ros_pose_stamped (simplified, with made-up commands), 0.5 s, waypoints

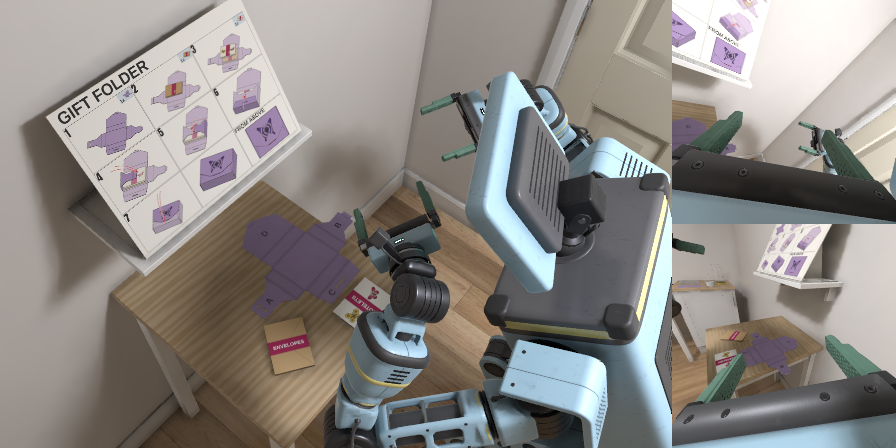R 456 -235 268, 70 69 -20, 71 -64 28, 110. L 442 96 410, 58 -81 -13, -71 -57 42, 110. Base. Camera 249 756 1311, 23 -52 -82, -90 -44 2
right_pose: {position: {x: 0.4562, y: -0.2349, z: 0.2681}, orientation: {x: -0.666, y: -0.393, z: -0.615, w: 0.154}}
right_gripper: {position: 0.1100}
left_pose: {position: {x: 0.4418, y: 0.0956, z: 0.4104}, orientation: {x: 0.726, y: -0.191, z: 0.508, w: 0.422}}
left_gripper: {position: 0.1100}
base: {forward: 0.0000, left: 0.0000, turn_left: 0.000}

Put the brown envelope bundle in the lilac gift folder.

right_pose: {position: {x: 0.4558, y: -0.2344, z: 0.2687}, orientation: {x: -0.666, y: -0.393, z: -0.615, w: 0.154}}
left_pose: {position: {x: 0.4415, y: 0.0963, z: 0.4104}, orientation: {x: 0.726, y: -0.191, z: 0.509, w: 0.422}}
base: {forward: 0.0155, left: -0.0237, turn_left: 0.024}
